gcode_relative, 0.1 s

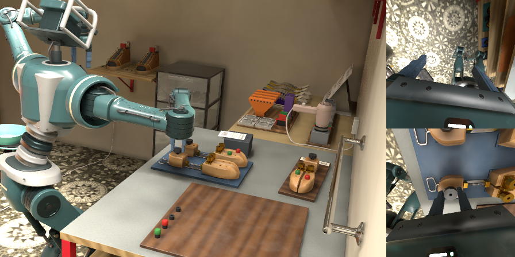R 370 -303 85, 0 -2 -100, 58 -81 1, 31. L 301 289 316, 0 0 -100, 0 -100 0, 110. Base. Camera -756 -1481 728, 68 66 -32, 72 -69 7

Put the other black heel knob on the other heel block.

T1 G91 G1 X0.4 Y-0.2 Z-0.2 A0.0 B0.3 C-11.3 S24.5
